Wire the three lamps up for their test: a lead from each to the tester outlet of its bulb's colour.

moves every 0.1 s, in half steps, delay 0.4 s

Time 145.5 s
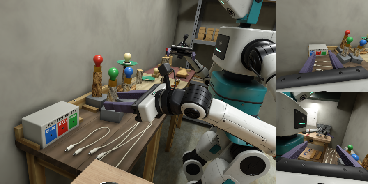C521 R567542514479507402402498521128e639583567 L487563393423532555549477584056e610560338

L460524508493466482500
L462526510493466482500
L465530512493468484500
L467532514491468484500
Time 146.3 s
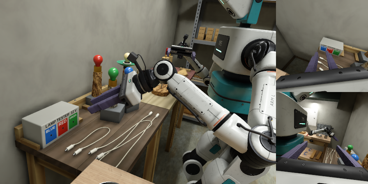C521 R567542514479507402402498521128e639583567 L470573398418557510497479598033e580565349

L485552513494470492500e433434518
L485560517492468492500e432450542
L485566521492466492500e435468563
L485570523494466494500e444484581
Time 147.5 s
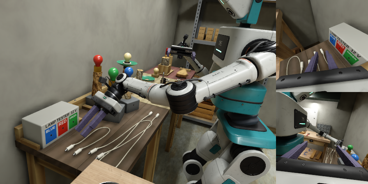C521 R567542514479507402402498521128e639583567 L457609410446565446429499570033e541553389

hold
L487510483e496492498
L474518465500498500497e494486500
L470522460e492486504
L472524467e492488506
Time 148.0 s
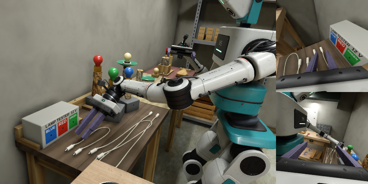C521 R567542514479507402402498521128e639583567 L457612411449564443426500567033e540553394

L481522479502500500500e494492506
L491516490e494498508
L498508498500500500500
hold
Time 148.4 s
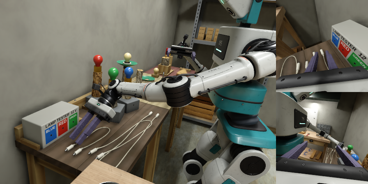C521 R567542514479507402402498521128e639583567 L453615405449564442425500566033e539550394

hold
L500500498500500500470
hold
L500500500
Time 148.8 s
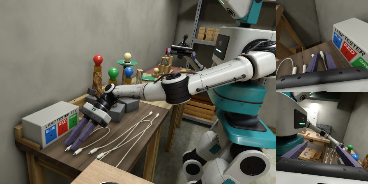C521 R567542514479507402402498521128e639583567 L450619402450564442425500566030e538549396

hold
hold
hold
hold
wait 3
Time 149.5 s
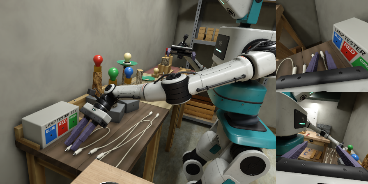C521 R567542514479507402402498521128e639583567 L450619402450564442425500566030e539549396

hold
hold
L500474502500504500500e495480482
L500448506500510500500
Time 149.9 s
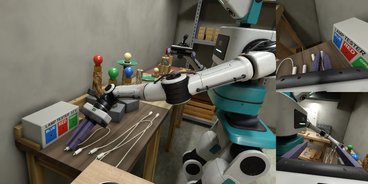C521 R567542514479507402402498521128e639583567 L450619402450564442425500566012e539549396

L499436514500520500500
L499440522500530500500
L497450524500534500500
L497468526500534498500
L495486528500534498500
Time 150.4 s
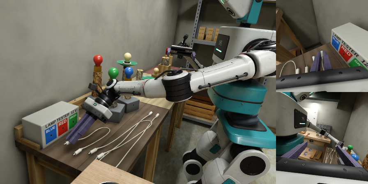C521 R567542514479507402402498521128e639583567 L450612403446564445429500570012e538546392

L495500528500536498500
L497510526500536498500
L501514526500536498500
L505510526502536496500
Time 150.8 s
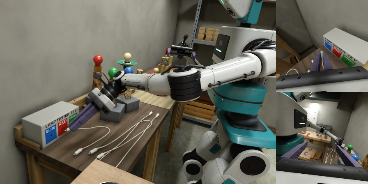C521 R567542514479507402402498521128e639583567 L450602409434564461449500586012e539540379

L507504526502534496500
L511496523502534498500
L515490523502536500500e518480461
L513490523502536500500
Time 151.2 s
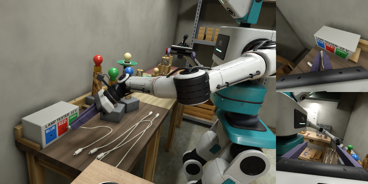C521 R567542514479507402402498521128e639583567 L450604414427565479474501597012e542539372

L511492525502536500500
L508504530502534500500
L500514532500534502500
L494528534500534504500
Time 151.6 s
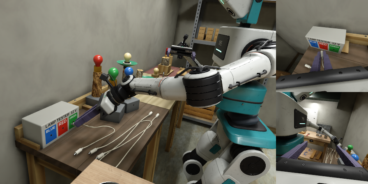C521 R567542514479507402402498521128e639583567 L453603420425566500500500600012e546536364

L492534532502530504500
L495530524502522502500
L497518514500514502500
hold
